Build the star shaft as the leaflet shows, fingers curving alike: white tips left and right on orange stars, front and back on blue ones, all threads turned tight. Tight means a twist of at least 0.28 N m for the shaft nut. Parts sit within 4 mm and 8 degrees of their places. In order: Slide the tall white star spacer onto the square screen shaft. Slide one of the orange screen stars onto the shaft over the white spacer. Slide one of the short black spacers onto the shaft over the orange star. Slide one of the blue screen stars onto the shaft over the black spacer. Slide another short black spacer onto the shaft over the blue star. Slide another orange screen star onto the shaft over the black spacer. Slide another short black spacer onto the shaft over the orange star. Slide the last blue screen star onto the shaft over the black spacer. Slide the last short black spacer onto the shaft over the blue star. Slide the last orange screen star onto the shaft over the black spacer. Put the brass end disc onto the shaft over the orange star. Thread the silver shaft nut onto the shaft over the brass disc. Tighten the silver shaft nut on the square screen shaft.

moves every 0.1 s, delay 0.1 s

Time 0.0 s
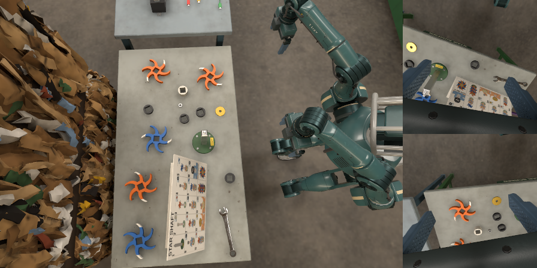C575 R584724412500600501515500401110e633690358 L582721306500600500516500401110e640698270

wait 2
L499502498501499499500
L498505495502496498500
L497509491503494496500e494501485
L496512488505492495500e491502478
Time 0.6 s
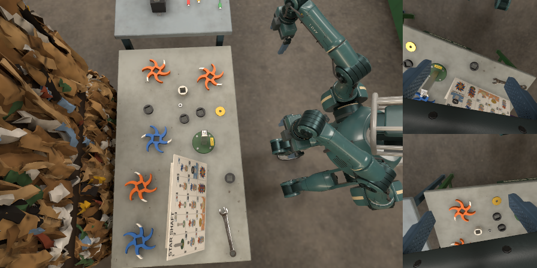C575 R585724412500600500515500401110e633690358 L581723304503600502521502402110e638698267

L495515485506490494500e490503473
L496518483506488492500e489505470
L497520482506486491500e488507465
L498522480507485491500e489510459
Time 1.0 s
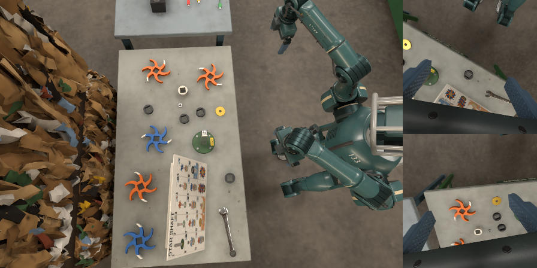C575 R584724412500600500515500401110e633690358 L579730297513598512538507408110e633700254

L500524479508484490500e490514455
L503524479508483490500e491518452
L505523479508482490500e493522449
L506521478507481491500e495526448
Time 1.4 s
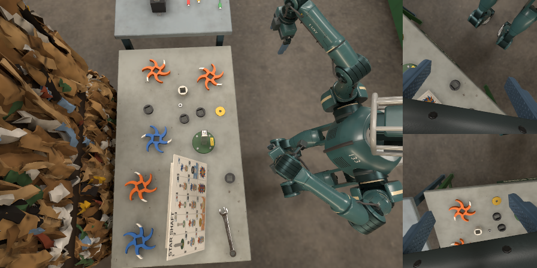C575 R584725412500600500515500401110e633690358 L580741288522593528561509422110e629707233

L508520478507481491500e499529448
L509518477508480492500e504532448
L510516476507478493500e510535450
L512514475507477494500e515537452
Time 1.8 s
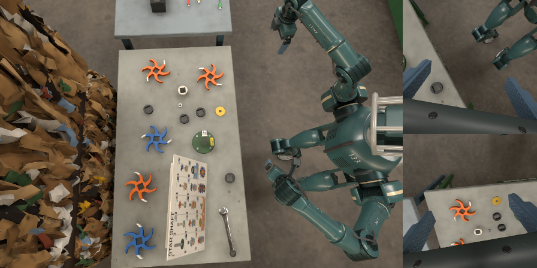C575 R584724412500600500515500401110e633690358 L583748279523588543581508441110e629717216

L512512475507476495500e519537455
L512510474506476495500e523535460
L513509474506476496500e527533464
L513508475505476497500e529532469
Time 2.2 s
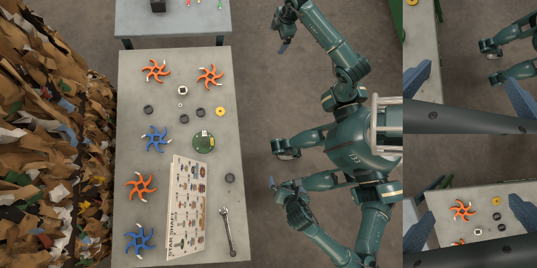C575 R584724412500600500515500401110e633690358 L588753266508581559598505479110e640737192

L513506476505477497500e531528474
L512505477505478497500e532525478
L511505479504479498500e532521482
L511505481503480499500e530519486
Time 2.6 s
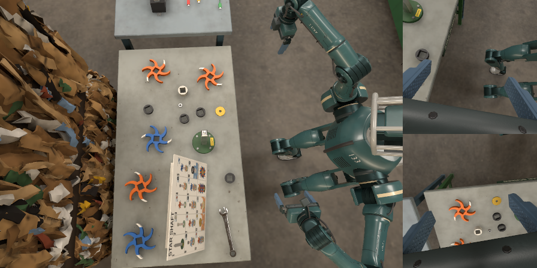C575 R584724412500600500515500401110e633690358 L593756256490576564599502514110e654748181

L510504483502483499500e528514489
L509503486502486499500e522510493
L507503489501488499500e520508494
L505502492501491499500e513505497
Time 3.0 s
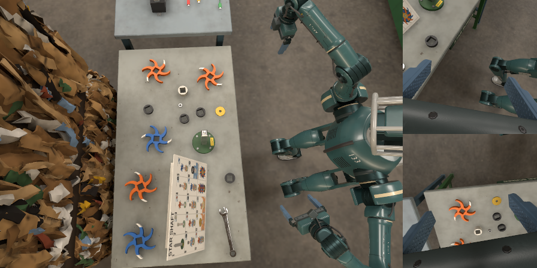C575 R585724412500600500515500401110e633690358 L597757250477575562594501534110e662752178

L503501495501495500500
L502501497500498500500
L501500499
hold
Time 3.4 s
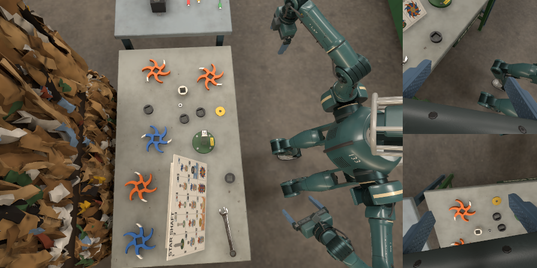C575 R584724412500600501515500401110e633690358 L598758248473574561591500541110e667754177

L500500500500500500500
L500500500
hold
R500500502500501500500
R501501504501502499500
R502502507502504499500
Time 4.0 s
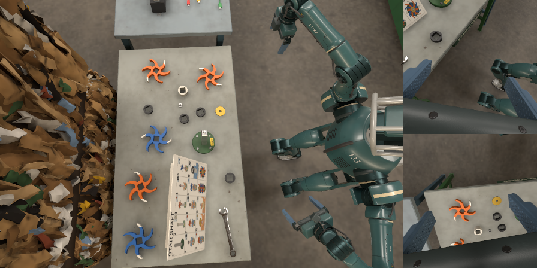C575 R585724412500600501514501401110e632690358 L598758248473574561591500541110e667754177

R502502510502505499500
R503502514503507498500
R504502517504509497500e488505501
R506502519505510497500e486506501
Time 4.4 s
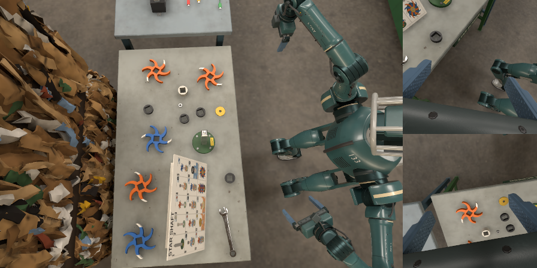C575 R586725417503600504505504400110e629691359 L598758248473574561591500541110e667754177

R507502522506511497500e486507502
R509502524507513496500e485509503
R510501526508515496500e484510504
R512499527510516495500e483511504
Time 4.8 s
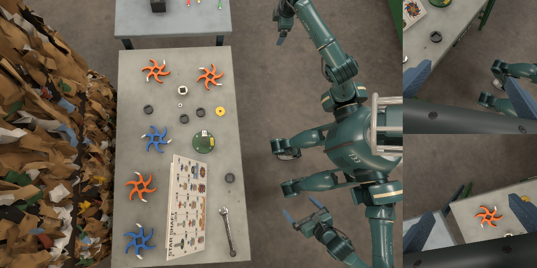C575 R589726425509599511490512401110e624694360 L598758248473574561591500541110e667754177

R515497528511517494500e481512504
R516494527513517494500e480514504
R517492527515518494500e479516504
R519489525516519493500e479518505
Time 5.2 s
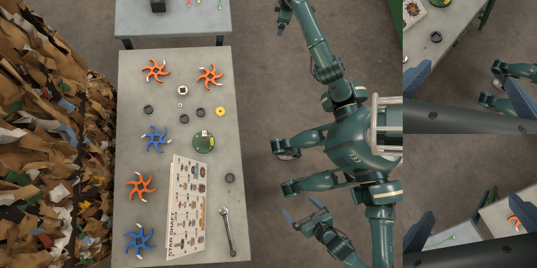C575 R596724437522595523468529410110e616699362 L598758248473574561591500541110e667753177

R520485524518519492500e478520506
R520481521520519491500e478522506
R518476516522519491500e478523506
R517472512524519490500e478525506
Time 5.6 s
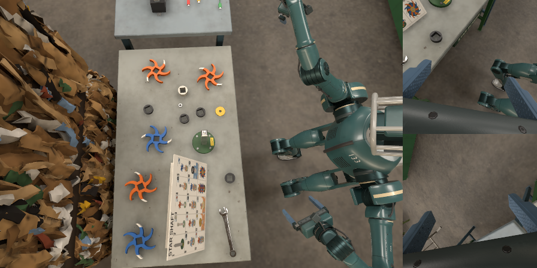C575 R605716447544581539449559437110e605710366 L598758248473574561591500541110e667754177

R515468507525518489500e479527506
R512465500526517488500e480529507
R509463493525515485500e481532508
R508463487522514479500e481535511
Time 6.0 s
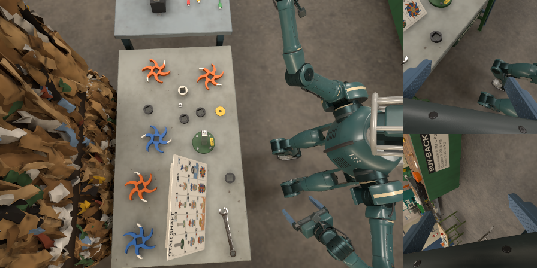C575 R612702449568553550450584478110e596722369 L598758248473574561591500541110e667754177

R508464480514513473500e483538515
R510467473502514468500e486537519
R511472471491516468500e491533520
R511477472484518472500e495525521
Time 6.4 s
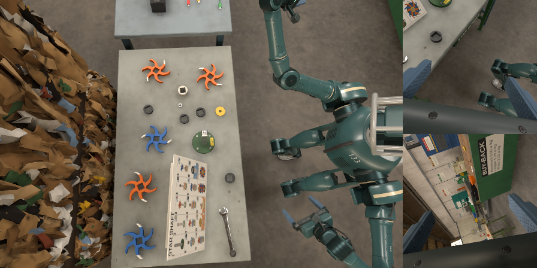C575 R615687438591513538487599496110e591737376 L598758248473574561591500541110e667754177

R510479472480519476500e497519521
R507480471479520479500e499518519
R503480469479522481500e500516519
R498481467479524484500e502514520
